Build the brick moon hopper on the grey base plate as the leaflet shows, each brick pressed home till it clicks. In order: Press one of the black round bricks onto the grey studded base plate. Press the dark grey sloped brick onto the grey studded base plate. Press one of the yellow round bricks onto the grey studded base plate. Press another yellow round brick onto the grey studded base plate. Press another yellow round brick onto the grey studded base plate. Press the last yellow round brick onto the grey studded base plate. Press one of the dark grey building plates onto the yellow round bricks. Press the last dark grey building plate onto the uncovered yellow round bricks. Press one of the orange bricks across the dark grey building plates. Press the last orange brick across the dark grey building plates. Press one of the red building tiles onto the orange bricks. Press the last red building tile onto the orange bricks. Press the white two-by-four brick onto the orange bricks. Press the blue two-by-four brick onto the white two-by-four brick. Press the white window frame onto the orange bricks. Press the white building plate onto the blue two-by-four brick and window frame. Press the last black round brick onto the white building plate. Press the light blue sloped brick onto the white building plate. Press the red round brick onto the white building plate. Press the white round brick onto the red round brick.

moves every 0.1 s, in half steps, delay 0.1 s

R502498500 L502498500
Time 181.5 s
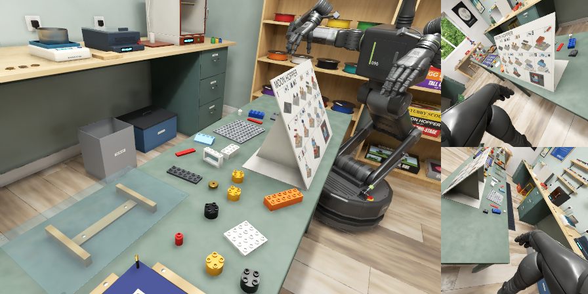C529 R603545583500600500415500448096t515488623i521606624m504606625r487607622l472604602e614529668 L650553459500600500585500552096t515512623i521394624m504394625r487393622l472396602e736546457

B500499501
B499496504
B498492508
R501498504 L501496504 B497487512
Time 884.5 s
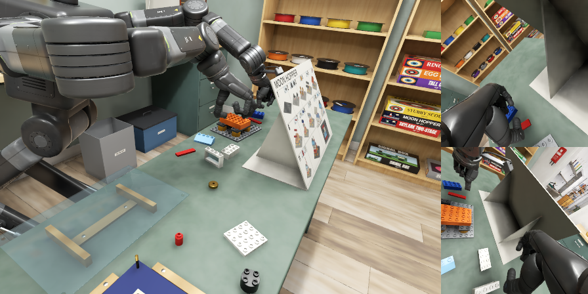C529 R515570413501600499598499518024t517519606i516574608m506543574r490540566l478539559e458520333 L551588490500600500432500427015t517474607i517432607m506456574r490460566l478461559e475513520

L498516498
L496510497
L496506499
hold
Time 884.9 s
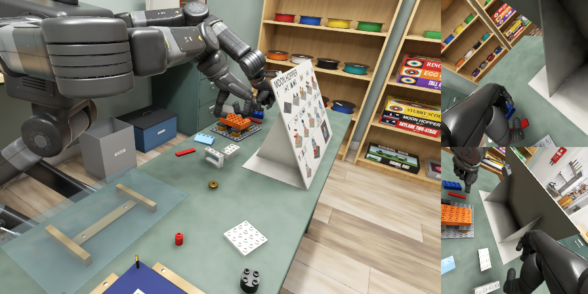C529 R515570413501600499598500518024t517519606i516574608m506543574r490540566l478539559e458520333 L551591490500600500432500427015t517474607i517432607m506456574r490460566l478461559e475515519

hold
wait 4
L496492497t500495500i501505500
L496482497e501498496
L494464499500508500500i500505500e495484507
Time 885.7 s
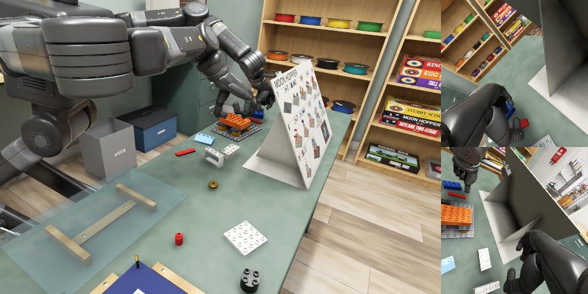C529 R515570413501600499598500518024t517519606i516574608m506543574r490540566l478539559e458520333 L551591490500600500432500427013t517473607i517433608m506456574r490460566l478461559e475515519

L492452500500520500500i500505500
L491454502500536498500t500499500i500505500
L487468504500552500500t500498500i501505500
L485484505500562500500t500497500i501505500
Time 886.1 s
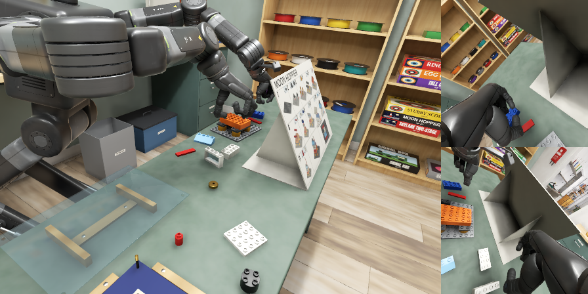C529 R515570413501600499598499518024t517519606i516574608m506543574r490540566l478539559e458520333 L550583490500600500423500436006t518469607i518439608m506456574r490460566l478461559e472509524

L485494505500566500500t500497500i501505500e472502562
L485500503500568500500t500497500i500505500
L485500503500566500500t500497500i500505500
L483500505498566500500t500497500
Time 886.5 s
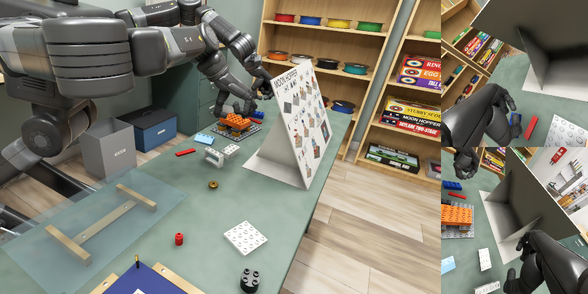C529 R515570413501600499598500518024t517519606i516574608m506543574r490540566l478539559e458520333 L548581492500600500403500476000t517465607i519445608m506456574r490460566l478461559e466508536

L483502505498568500500t500497500e475522546
L483500505500566500500t500497499
L485502503500562498500t500495499
L487516502500548500500
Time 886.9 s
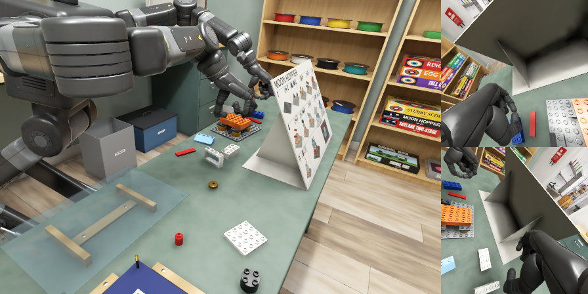C529 R515570413501600499598499518024t517519606i516574608m506543574r490540566l478539559e457520333 L545581493500600500403500522000t518462607i519448608m506457574r490460566l478461559e461510546

L489530502500534500500t500500499i500501499
L492548498500518500500t501499499i501504498m500500498r500500498l501500499
L494558499m500500497r500500497l501500498
L495550497t501497499i501504498m500500497r500500497l501500497
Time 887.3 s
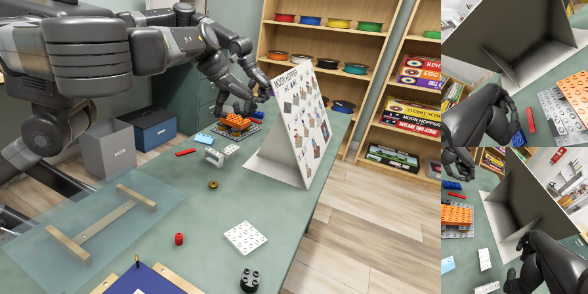C529 R515570413501600499598500518024t517519606i516574608m506543574r490540566l478539559e457520333 L544586494500600500411500546000t518461606i519448608m506457574r490460566l479461559e460516549

L495530497t500498499i500502499m500500497r500500497
L495512497m500500497r500499498l500500498
Ll500499498
Lr500499499
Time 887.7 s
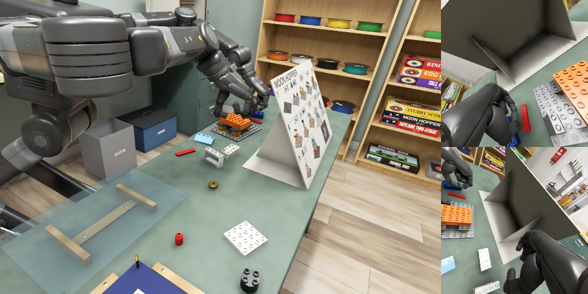C529 R515570413501600499598500518024t517519606i516574608m506543574r490540566l478539559e457520333 L544593494500600500411500546000t518461606i519449608m506456570r490460562l479461556e461520549

hold
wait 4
L496516497e508510491
L498530498
L496540497i500501499
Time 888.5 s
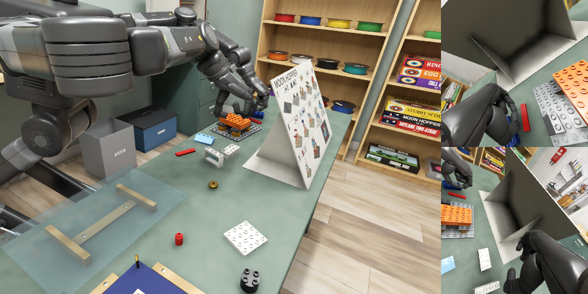C529 R515570413501600499598499518024t517519606i516574608m506543574r490540566l478539559e457520333 L543594494500600500411500546000t518461606i519449608m506456569r491459561l479460555e461520549

L495542497t500499499
L495538497
L495530497
L495522497
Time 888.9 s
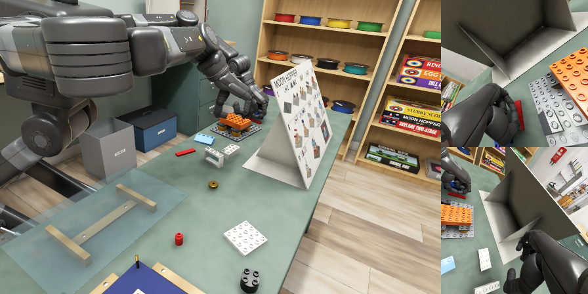C529 R515570413501600499598500518024t517519606i516574608m506543574r490540566l478539559e457520333 L544602494500600500411500546000t518461606i519449608m506456569r491459561l479460555e462523547

L496518497
L501512494
L508510491t500497499i500501500
L522510484t500496499i500502500m500499498r499499498l500500499
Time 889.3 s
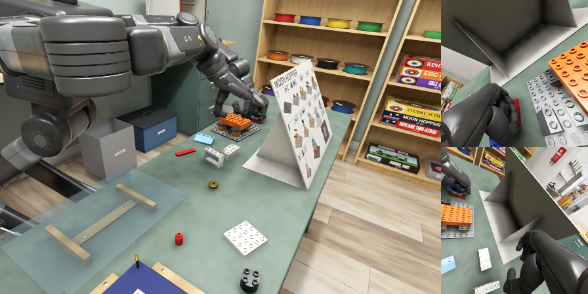C529 R515570413501600499598499518024t517519606i516574608m506543574r490540566l478539559e457520333 L544604494501600499411501546000t517461606i520450606m506457569r491459561l479460555e463525547

L533510480l500500498
L528510481m500500497r500499498l500499498
L517510485m500500498r500499498
L506510491
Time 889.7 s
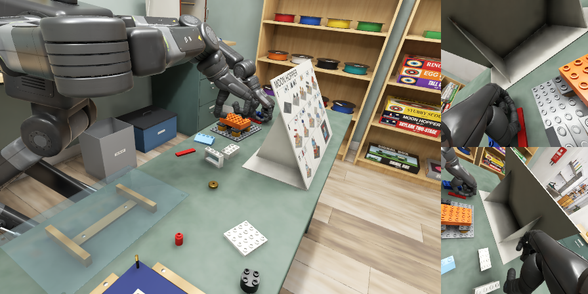C529 R515570413501600499598500518024t517519606i516574608m506543574r490540566l478539559e458520333 L550604491500600499411501546000t517461605i520451606m506456566r490458559l478459553e466527541

L499508496t501496499i500502499
L495498497m500500499
L493484496e503498496
L495468497t501500500i500498500m500500502r500501501l501501501e500492500
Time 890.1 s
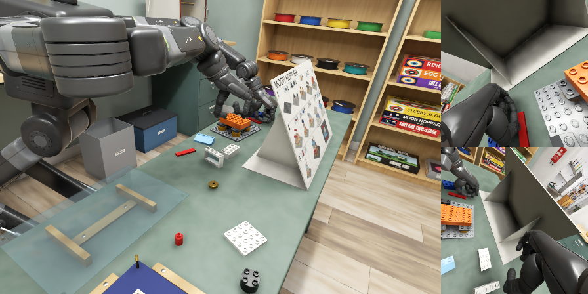C529 R515570413501600499598500518024t517519606i516574608m506543574r490540566l478539559e458520333 L552604490500600499411500546000t517461605i519450607m506456565r490457558l478459553e467528540

L495456497t500507502i498489501m500501505r500502504l501501504e500488500
L495470497t500510500i498484501m500502506r500502506l501503504
L495486497t499511501i498486501m500500507r500501505l500501505
Lt500508500r500500504l500501504
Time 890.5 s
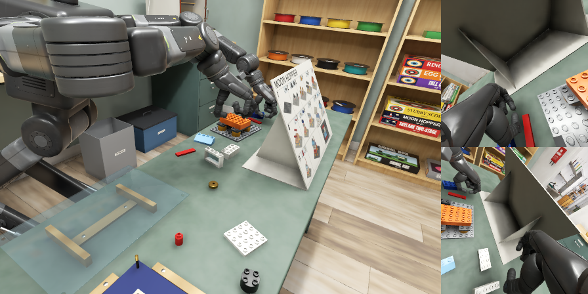C529 R515570413501600499598499518024t517519606i516574608m506543574r490540566l478539559e457520333 L552598490500600499411500546003t517466607i518440608m506457569r490459562l479460556e467523541

Lt500504500m500499503r500500502l500500502
Lr500500502l500500501
L496496497r500500501
L496488497
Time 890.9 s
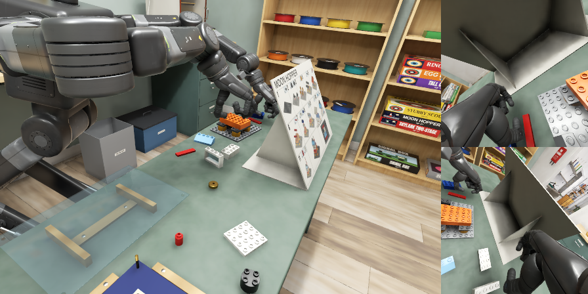C529 R515570413501600499598500518024t517519606i516574608m506543574r490540566l478539559e457520333 L552598490500600500411500546014t517473606i517432608m506456574r490460566l479461559e467523541

L496474497500496500500
L495456497500486500500
L495450497500472500500
L493460496502456500500
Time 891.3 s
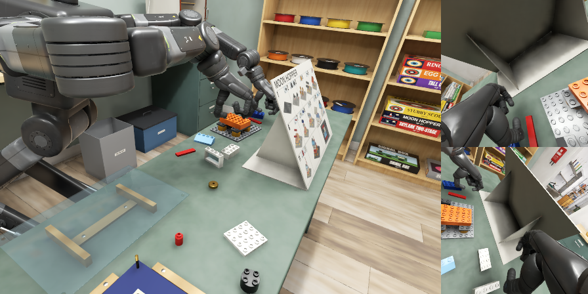C529 R515570413501600499598500518024t517519606i516574608m506543574r490540566l478539559e457520333 L552593490500600499410500543014t517473606i517432608m506456574r490460566l479461560e466521541

L495478497502444500500e512466472
L495492497502436500500
L495498497500434500500e518504471
L495500497500432500500
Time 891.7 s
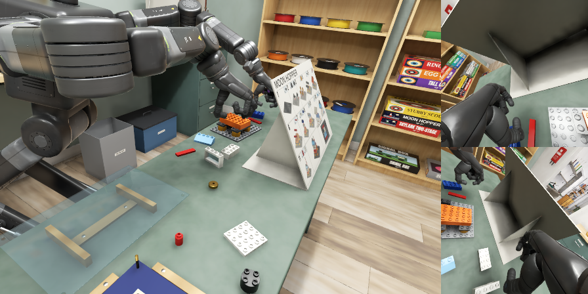C529 R515570413501600499598500518024t517519606i516574608m506543574r490540566l478539559e458520333 L552587490500600500400500509014t517473606i517432608m506456574r490460566l479461560e467512538

L494502499500432500500
L496500497500432500500
L495500495500434500500
L495502497500436500500e525512444
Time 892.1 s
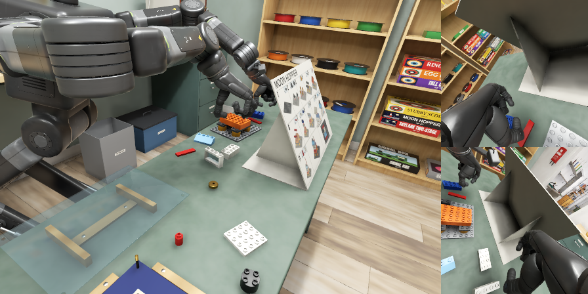C529 R515570413501600499598500518024t517519606i516574608m506543574r490540566l478539559e458520333 L551587490500600500407500462014t517473606i517432608m506456574r490460566l479461560e471512531

L495502497502444500500
L496502499502458500500
L496508497500474500500
L496518499
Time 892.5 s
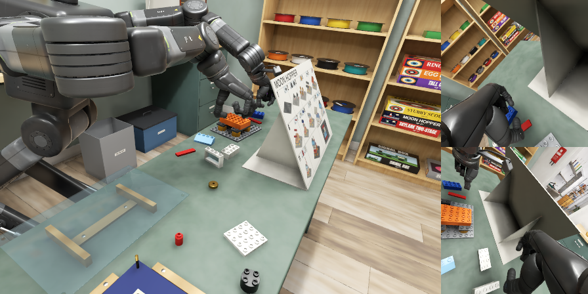C529 R515570413501600499598499518024t517519606i516574608m506543574r490540566l478539559e458520333 L551587490500600500428500430014t517473606i517432608m506456574r490460566l479461560e474513521

L496522499
L496518499
L498508498
L496504497
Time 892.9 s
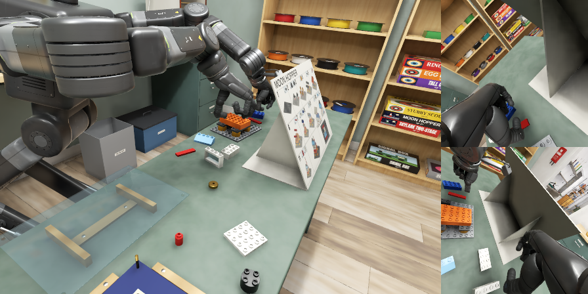C529 R515570413501600499598500518024t517519606i516574608m506543574r490540566l478539559e458520333 L551591490500600500432500427014t517473606i517432608m506456574r490460566l479461560e475515520

hold
hold
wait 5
L496492497t500495500i501506499
L496482499
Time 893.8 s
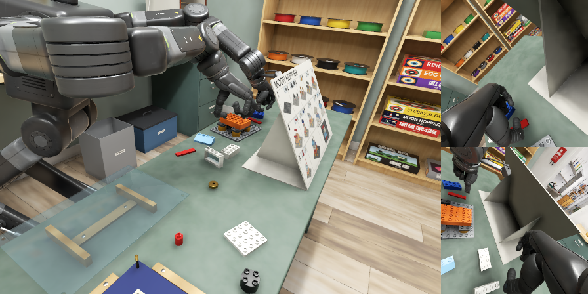C529 R515570413501600499598500518024t517519606i516574608m506543574r490540566l478539559e458520333 L551591490500600500432500427014t517473606i517432608m506456574r490460566l479461560e475516520

L496464499500508500500i501505500e495484507
L494452501500520500500i500505500
L489454502500538500500t500499500i500505500
L485468501500552500500t500498500i500505500
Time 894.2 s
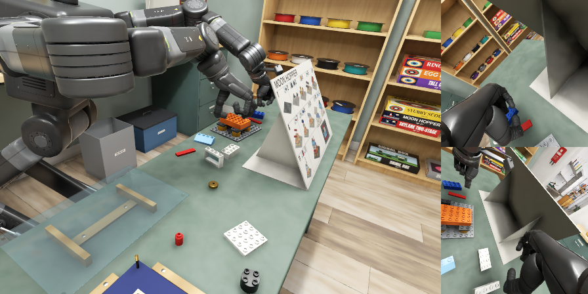C529 R515570413501600499598500518024t517519606i516574608m506543574r490540566l478539559e458520333 L551585490500600500428500431006t517469606i518439608m506456574r490460566l479461560e474511522

L485484505500562500500t500497500i500505500
L485496505500566500500t500496500i500505500e472506562
L485500505500566498500t500496500i501505500e473508556
L483500503500566498500t500497500i500504500e473514552
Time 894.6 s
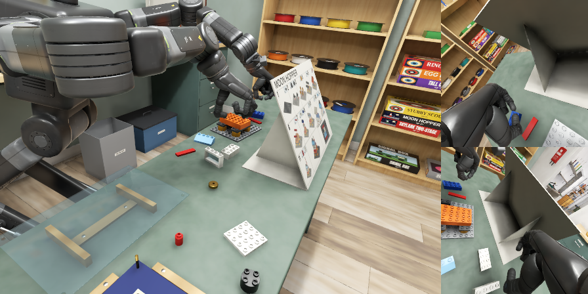C529 R515570413501600499598500518024t517519606i516574608m506543574r490540566l478539559e458520333 L548581492500600500406500465000t517466606i519445608m506456574r490460566l479461560e468509534

L483502505500568500500t500497500i500503500e474520550
L483500505500568500500t500497500
L485500505500566500500t500496500
L485502503500560500500t500495499
